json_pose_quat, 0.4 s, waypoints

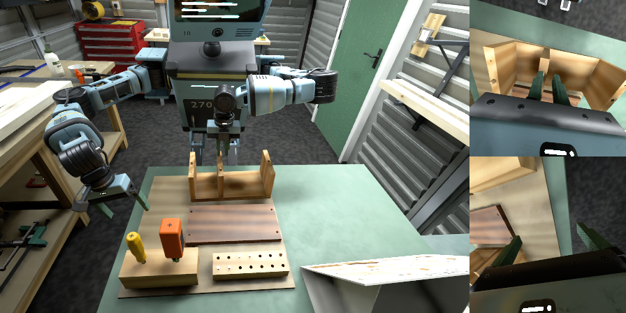R 609 -254 906, 0 27 -96, 1 -96 -27, 110. L 393 36 958, 1 -2 -100, 0 100 -2, 19. Base. Camera 1045 13 1461, -78 8 -63, 7 100 4
{"right": {"position": [0.609, -0.254, 0.906], "rotation": [0.135, -0.991, -0.002, -0.001], "gripper": 0.110}, "left": {"position": [0.393, 0.036, 0.958], "rotation": [0.006, 0.002, 1.000, -0.011], "gripper": 0.019}, "base": [0.000, 0.000, 0.000]}

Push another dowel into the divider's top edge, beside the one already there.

{"right": {"position": [0.610, -0.254, 0.906]}, "left": {"position": [0.403, 0.038, 0.982], "rotation": [0.007, 0.002, 1.000, 0.001]}}
